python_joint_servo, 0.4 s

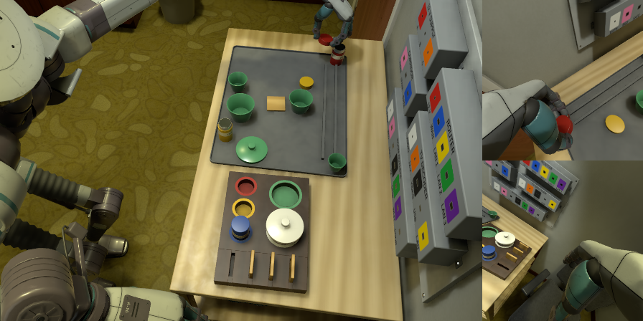R joints 44 104 19 127 -87 74 -138, 576 -395 321, 0 0 -100, 100 0 0, 119, tips 21 -14 152, 30 130 154, 6 130 155. L joints 126 60 -85 58 100 -69 -9, 874 599 112, -19 -12 -97, -97 15 17, 39, tips 21 -25 153, 34 -82 155, 9 -86 154. Torso joints 281. Base. Camera 727 -524 1060, -7 54 -84, 99 12 -1
right.servo_j([0.764, 1.810, 0.325, 2.214, -1.521, 1.289, -2.408])
right.gripper.move(0.119)
right.move_thumb(0.021, -0.014, 0.152)
right.move_index(0.030, 0.130, 0.154)
right.move_middle(0.006, 0.130, 0.155)
left.servo_j([2.202, 1.051, -1.477, 1.013, 1.738, -1.207, -0.161])
left.gripper.move(0.039)
left.move_thumb(0.021, -0.025, 0.153)
left.move_index(0.034, -0.082, 0.155)
left.move_middle(0.009, -0.086, 0.154)
torso.move(0.281)
base.move(0.000, 0.000, 0.000)

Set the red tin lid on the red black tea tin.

right.servo_j([0.767, 1.808, 0.325, 2.216, -1.520, 1.291, -2.407])
left.servo_j([2.209, 0.888, -1.468, 0.749, 1.688, -1.224, -0.129])
left.gripper.move(0.024)
left.move_thumb(0.022, -0.036, 0.151)
left.move_index(0.033, -0.077, 0.153)
left.move_middle(0.009, -0.081, 0.153)
